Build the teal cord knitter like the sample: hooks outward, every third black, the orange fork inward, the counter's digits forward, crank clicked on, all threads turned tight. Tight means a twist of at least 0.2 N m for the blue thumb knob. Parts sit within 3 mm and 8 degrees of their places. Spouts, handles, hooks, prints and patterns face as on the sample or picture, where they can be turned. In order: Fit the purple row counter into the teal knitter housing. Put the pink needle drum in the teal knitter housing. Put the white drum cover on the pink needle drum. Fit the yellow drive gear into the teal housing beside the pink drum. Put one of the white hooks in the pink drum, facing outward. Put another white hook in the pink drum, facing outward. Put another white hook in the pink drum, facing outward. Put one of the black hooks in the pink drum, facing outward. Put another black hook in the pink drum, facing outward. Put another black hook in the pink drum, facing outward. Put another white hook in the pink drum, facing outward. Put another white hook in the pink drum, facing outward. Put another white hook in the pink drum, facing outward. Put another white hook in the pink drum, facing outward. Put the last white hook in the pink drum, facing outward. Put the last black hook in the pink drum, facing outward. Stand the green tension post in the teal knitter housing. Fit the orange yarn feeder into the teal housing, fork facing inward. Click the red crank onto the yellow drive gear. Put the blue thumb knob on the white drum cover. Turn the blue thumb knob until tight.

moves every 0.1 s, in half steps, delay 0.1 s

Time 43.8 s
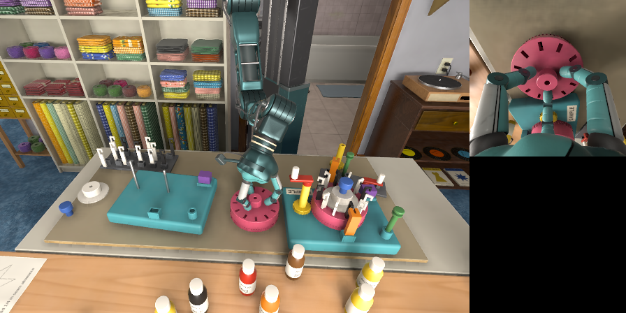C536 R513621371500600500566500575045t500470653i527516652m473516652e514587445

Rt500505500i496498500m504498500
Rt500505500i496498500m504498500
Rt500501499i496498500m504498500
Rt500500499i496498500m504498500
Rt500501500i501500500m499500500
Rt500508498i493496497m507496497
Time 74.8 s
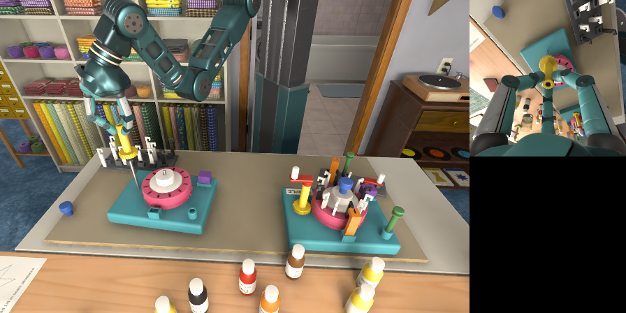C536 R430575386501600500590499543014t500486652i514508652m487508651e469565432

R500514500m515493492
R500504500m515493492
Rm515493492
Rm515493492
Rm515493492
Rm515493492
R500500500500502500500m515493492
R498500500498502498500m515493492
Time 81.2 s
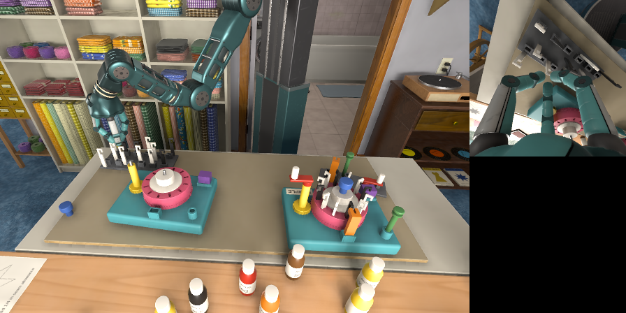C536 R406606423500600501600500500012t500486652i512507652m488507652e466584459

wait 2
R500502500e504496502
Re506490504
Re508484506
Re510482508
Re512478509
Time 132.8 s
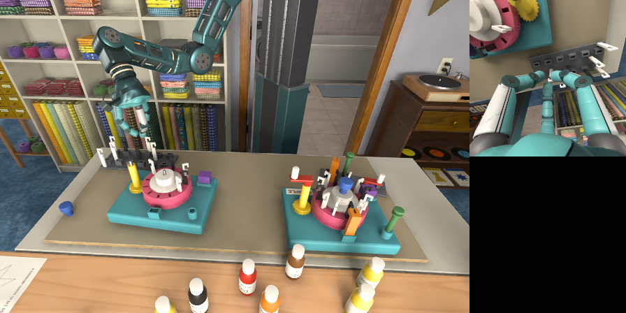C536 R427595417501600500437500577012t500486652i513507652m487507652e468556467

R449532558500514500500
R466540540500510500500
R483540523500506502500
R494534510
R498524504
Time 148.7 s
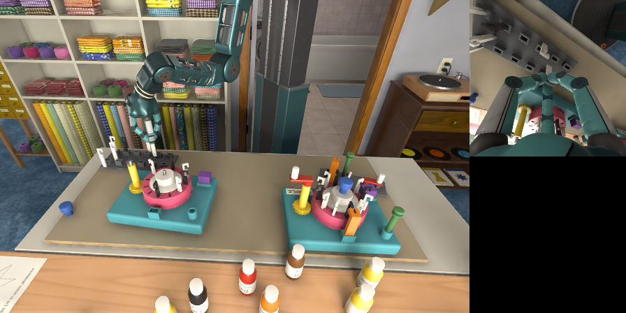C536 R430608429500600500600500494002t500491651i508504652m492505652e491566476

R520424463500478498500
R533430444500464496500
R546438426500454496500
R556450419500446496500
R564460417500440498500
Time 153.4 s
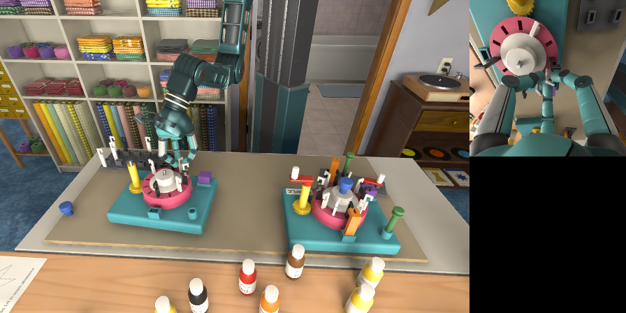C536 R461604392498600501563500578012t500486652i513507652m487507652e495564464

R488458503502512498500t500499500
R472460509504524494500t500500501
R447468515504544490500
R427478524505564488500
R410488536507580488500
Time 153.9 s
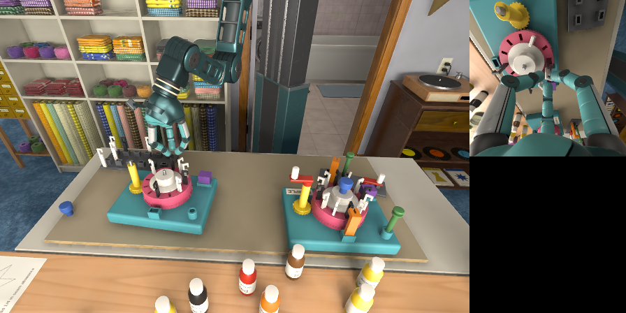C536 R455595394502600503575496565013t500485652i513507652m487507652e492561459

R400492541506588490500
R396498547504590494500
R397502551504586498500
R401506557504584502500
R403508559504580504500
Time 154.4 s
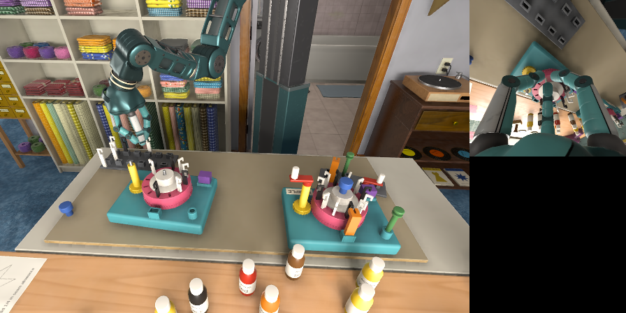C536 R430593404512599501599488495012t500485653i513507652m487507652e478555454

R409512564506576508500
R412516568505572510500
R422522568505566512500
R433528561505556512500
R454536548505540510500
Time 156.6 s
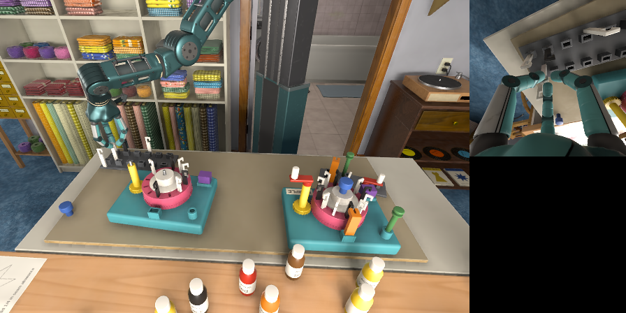C536 R399613428501600500559500419012t500485653i513507652m487507652e460546455

hold
Rt500503500i498499500m502499500
Rt500505500i496498500m504498500
Rt500505500
Rt500505500i496498500m504498500
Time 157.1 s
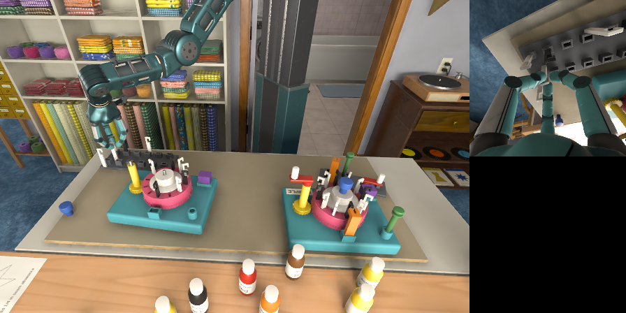C536 R399614429500600500559500419007t500489653i511506652m489506652e460546455

Ri496498500m500500501
Rt500500499i496498500m499500500
Rt500503498i498499499m504498498
Rt500505497i497498497m507496496
Rm506496497
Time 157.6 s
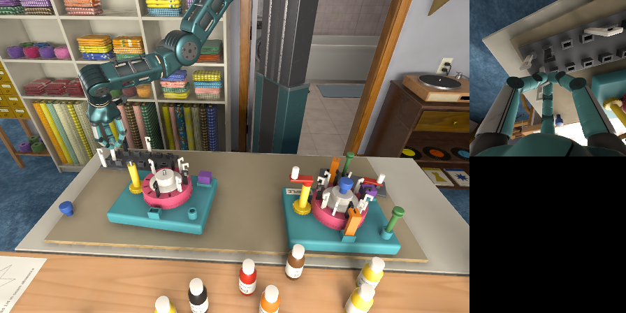C536 R399614429500600500559500419003t500491653i508504653m490506653e460546455

hold
Rt500504499
hold
hold
R500484500t500505498i496498498m506496497
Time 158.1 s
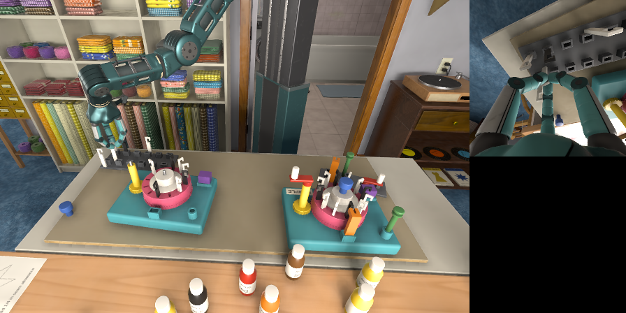C536 R399614429500600500559500419002t500491653i508504652m491505652e460546455

R500466500t500507497i494497497m508495496
R500446500i493496496
R500434500m508495495
R498434498500502500500m508495495
R498442492498504502500t500507496i493496496m510494494
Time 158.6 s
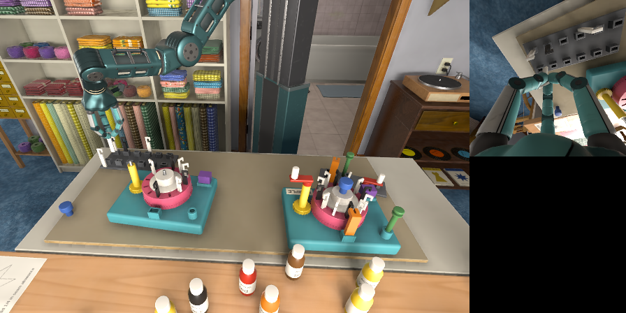C536 R399602428500600500558500419001t500492653i507504652m491505652e461547456

R497454474488510505500t500508496i492496496
R496466454478520507500t500507497i494497497m508495496
R493474434465534510500i494497497
R494476418457544512500
R495474408451556510500t500506496
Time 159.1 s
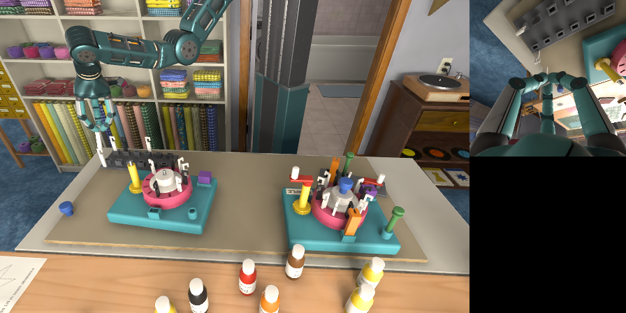C536 R398592417492598481543487410001t500492653i507504652m491505653e460545454

R495472404448564505500
R499474410450572501500t500507496i493497496m509494494
R502476420454574498500t500508496i492496496m510494494
R503480436458576492500m510493494
R507484448463572486500t500507496i493497496m508495495
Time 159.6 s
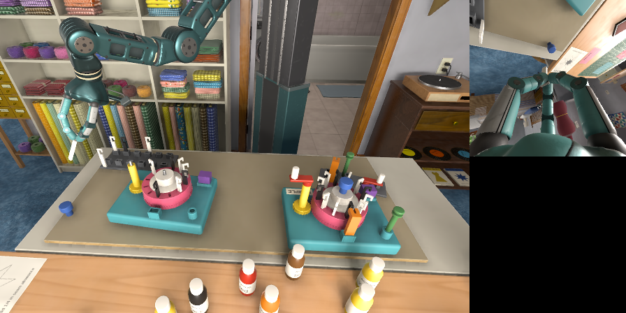C536 R397585393468583454488448415001t500492652i507504652m491505652e460542449

R510490462471564485500m508495495
R511492473477556485500t500508496i492496496m510494494
R513496479483550485500m510493494
R513498483485548485500t500509496i491496495m511493493
R517500485485550481500m511493493
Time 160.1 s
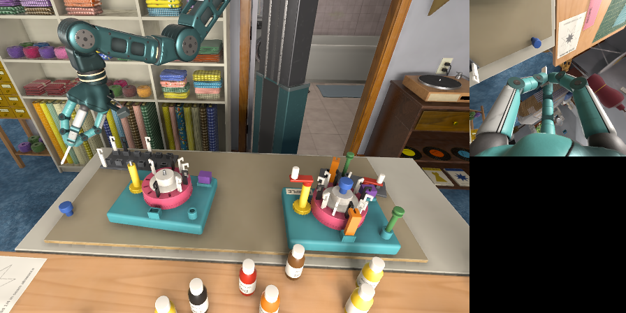C536 R399582384454578458442437448001t500492652i507504652m491505652e461540446

R523504485485554477500m511493493
R533506482487564471500m511493493
R545510482488572465500
R557512483490576461500
R567514483492576456500
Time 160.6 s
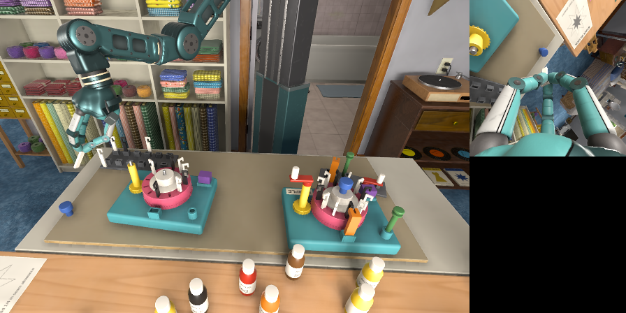C536 R408584380454585475412452497001t500492653i507504652m491505652e462538443

R579514482497574450500
R585516486503570448500
R585516488507562450500
R579516490508550454500
R560522495508536464500
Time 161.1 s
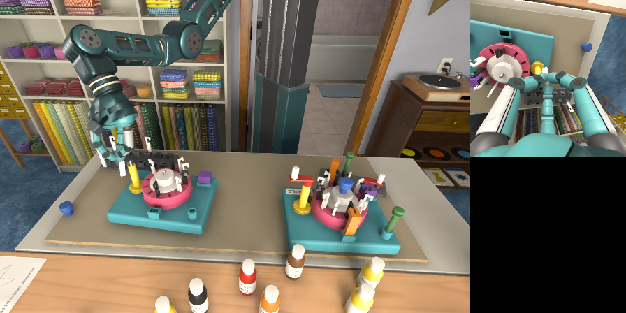C536 R430589377486599496416490553001t500492653i507504652m491505652e464537440

R540526498505522476500
R520528499503510488500
R506524500
R500514500
hold
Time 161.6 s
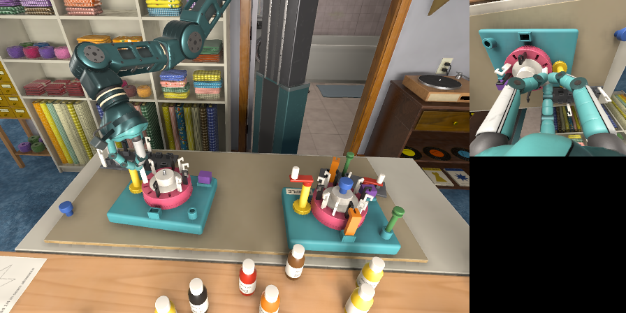C536 R438595376500600500423500564001t500492653i507504652m491505652e465537439

hold
Ri491496495m511492494
Ri491496495m511492494
Ri491496495m511492494
Rt499509495i491496495m511492493
R500500498496500502500t499509495i491496495m511492493
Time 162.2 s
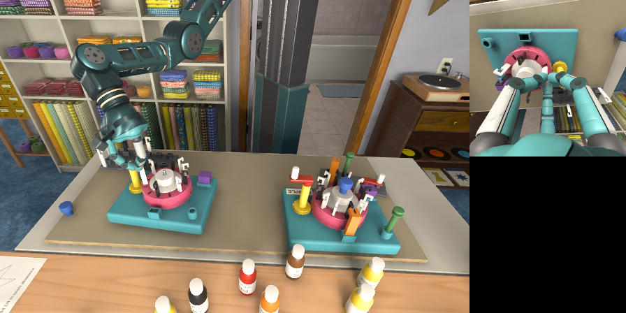C536 R438595376500600500423500564001t500492653i507504652m491505653e465537439

R500502496494500502500t499509495i491496495m511492493
R500506498t499509495i491496495m511492493
R498510500498500500500t499509495i491496495m511492493
R500512500t499509495i491496495m511492493
R500512500i491496495m511492493
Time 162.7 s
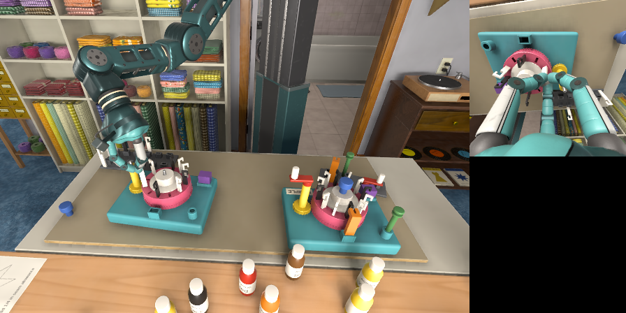C536 R437597376499600497423501564001t500492652i507504652m491505653e465538440

R500510500i491496495m511492493
R500508500i491496495m511492493
R500504500i491496495m511492493
Rt499509496i491496495m511492493
Rt499509495i491496495m511492492
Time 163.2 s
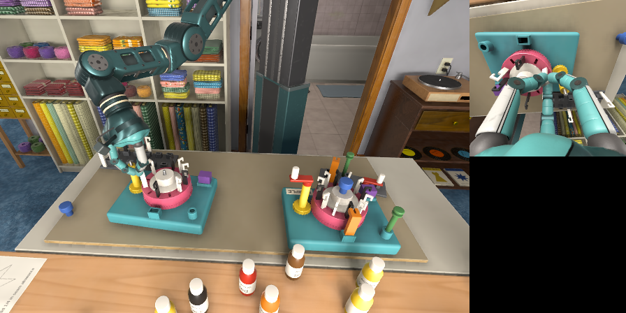C536 R438599376500600497423501564001t500492652i507504652m491505653e465538440

Rt499509495i491496495m511492492
R500502500t499509495i491496495m511492493
R500512502t499506497i495498497m508494495
R500520502t499506497i495498497m508494495
R500524502t499506497i495498497m508494495
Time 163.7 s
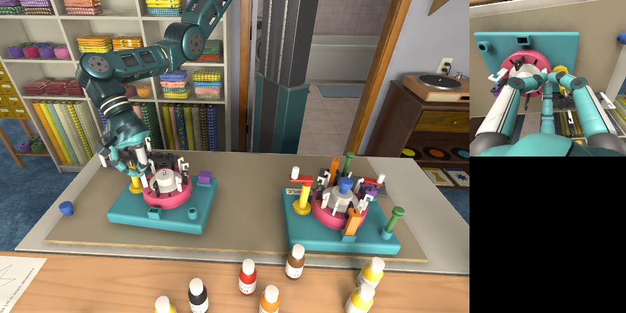C536 R438600376500600497423501564001t500492652i507504652m491505652e465538440

R500520500t500505498i496498498m506495496
R500514500t500502499i498499499m502498499
Rt500499500i501500500m499500500
Rt500499500i501501500m499501500
Rt500498500i502501500m498501500
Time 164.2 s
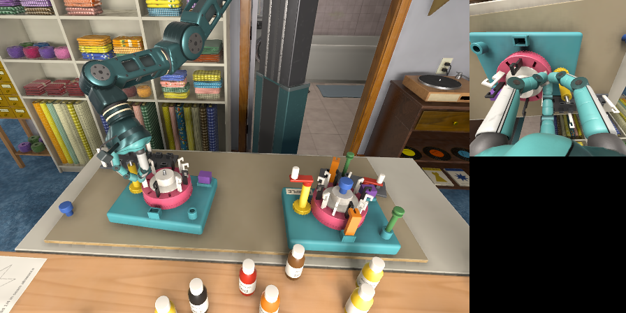C536 R438604376499600497423501564003t500491653i508505652m490506652e465538440

Rt500498500i502501500m498501500
Rt500496500i503502500m497502500
Rt500496500
Rm499501500
Ri502501501
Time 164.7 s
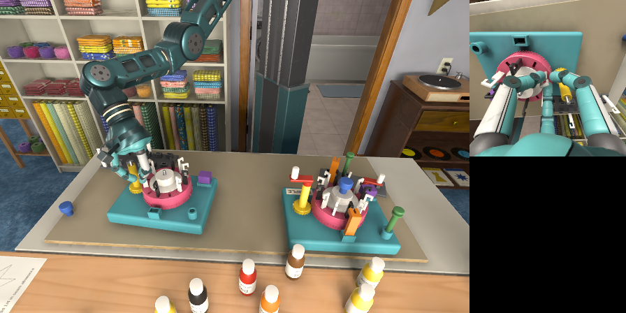C536 R438604376500600497423501564011t500486653i511507652m487507652e465538440

hold
hold
R500484500
R500468502
R496456506500502500500
R491456512500504500500
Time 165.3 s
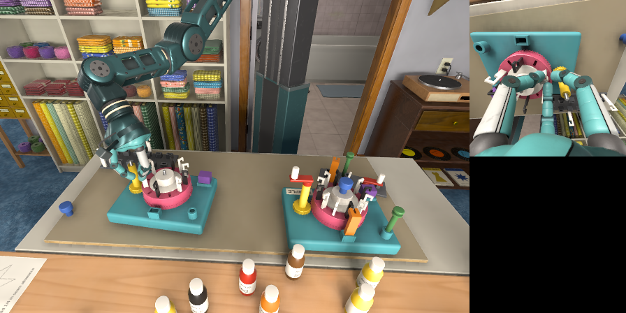C536 R438601376499600497423501564012t500485653i513507653m487507652e465538441

R481462529500508500500
R469470551500512500500
R460480574500516498500
R457488590502520498500
R459496600502522498500
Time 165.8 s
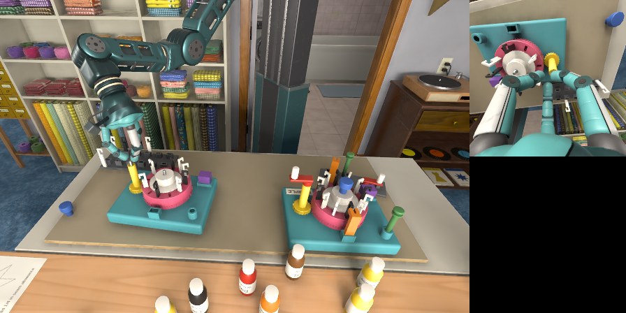C536 R432592386499600497429502570013t500485653i513507653m487507652e464544448

R465500602502522500500
R473506605502524500500
R481510605502524500500
R489516608502524498500
R495522604502522498500
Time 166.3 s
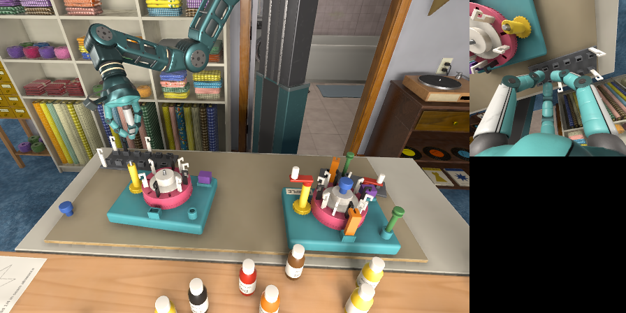C536 R423592413499600498445502583013t500485653i513507653m487507652e466554465

R503532596504520500500
R506538582504518500500
R507544556502514500500
R504544532502508500500
R503538512
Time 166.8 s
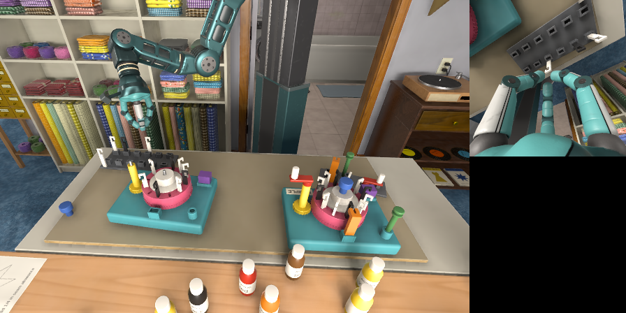C536 R424601436500600499460501592013t500485653i513507653m487507652e474562478

R500528502
R500516500
hold
R500500500
hold
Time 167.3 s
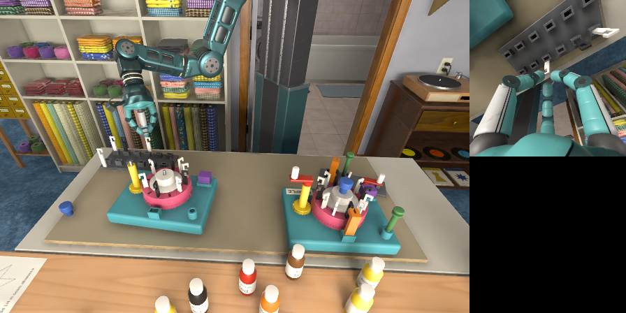C536 R424607437500600500461500592013t500485653i513507653m487507652e477563480

hold
hold
R498508498500502500500
R496518498500504500500
R498524500
R500526500
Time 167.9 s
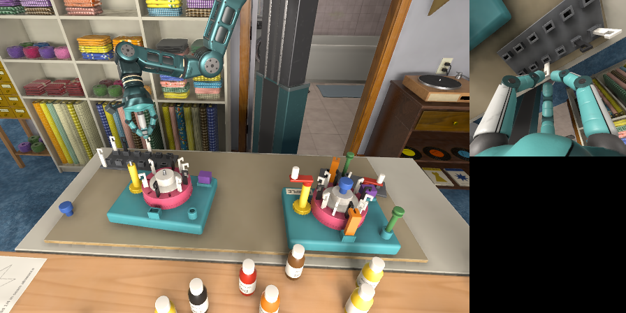C536 R423609437500600500463500593013t500485653i513507653m487507652e477563480

R500524500
R500520500
hold
R500504500
hold
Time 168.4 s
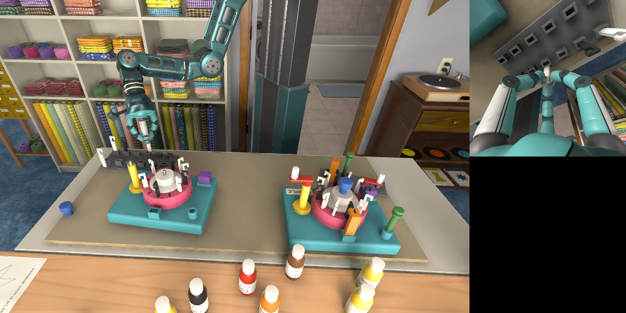C536 R423614437500600500463500593013t500485653i513507653m487507652e477563480

Rt500506500i495497500m504498500
hold
Rt500506500m504498500
Rt500506500i495497500m504497500
Rt500503498i497498498m503498498
Rt500504497i495497496m505497497
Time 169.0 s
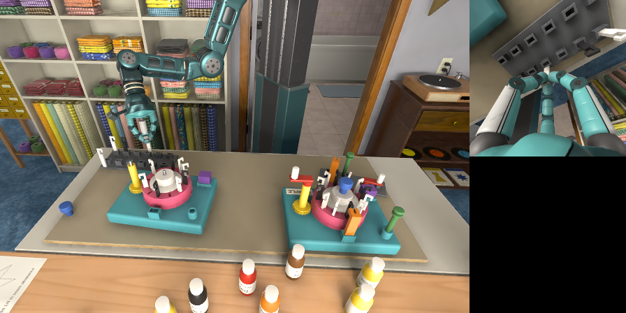C536 R423614437500600500463500593003t500491654i509505654m490506653e477563480

Ri495497496
hold
Ri496498498m504498498
R500492500t500506497i492496496m507496496
R500476500t500509496i489494494m510494494
R498460500m511494493
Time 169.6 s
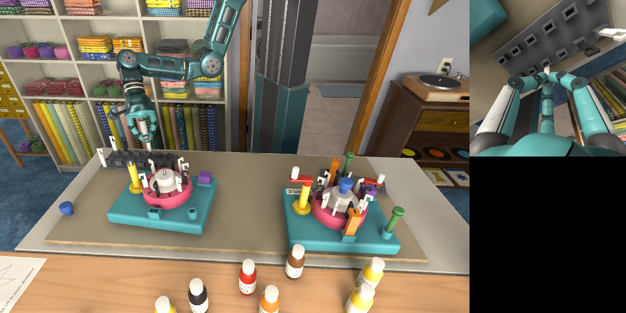C536 R423614437500600500463500593002t500491652i508505652m491505652e477563480

R498448500500498502500
R488446491498490510500
R475450477497474522500t500508495
R462456460494458536500
R453458444494444548500
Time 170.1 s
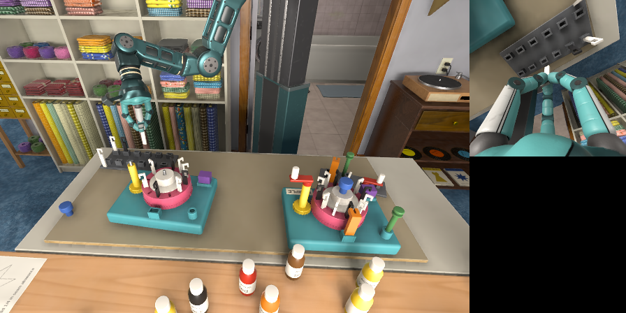C536 R421601435492600498455498589001t500492652i508504652m491505652e475562478

R451458431493436554500
R456456424493430556500
R468458420493428554500
R480460417495426554500
R494460416495424552500
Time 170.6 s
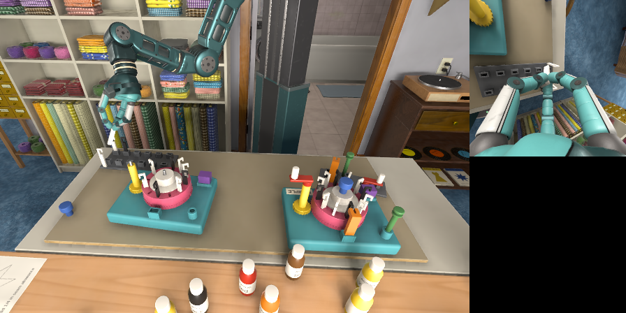C536 R408590417455586476419472552001t500492652i508504652m491505652e473560472

R506462414498424548500
R520464415500422546500
R532468418502420546500
R544474424502420544500
R554478429502420542500
